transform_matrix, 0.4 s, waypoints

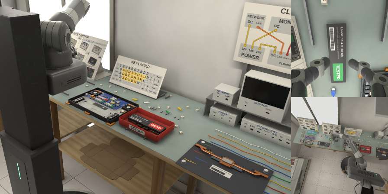R 536 523 90, -1 -1 -100, -99 14 1, 39, tips 0 -32 176, 30 125 157, 0 30 178, -30 125 156. Base. Camera -566 -876 768, 74 50 -45, 59 -81 6
matrix: -0.136 -0.991 -0.008 0.536 -0.991 0.136 -0.010 0.523 0.011 0.007 -1.000 0.090; gripper: 0.039; thumb: 0.000 -0.032 0.176; index: 0.030 0.125 0.157; middle: 0.000 0.030 0.178; ring: -0.030 0.125 0.156
base: 0.000 0.000 0.000

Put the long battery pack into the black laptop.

matrix: -0.066 -0.998 -0.001 0.539 -0.998 0.066 -0.001 0.541 0.001 0.001 -1.000 0.083; gripper: 0.040; thumb: 0.000 -0.033 0.175; ring: -0.030 0.125 0.157
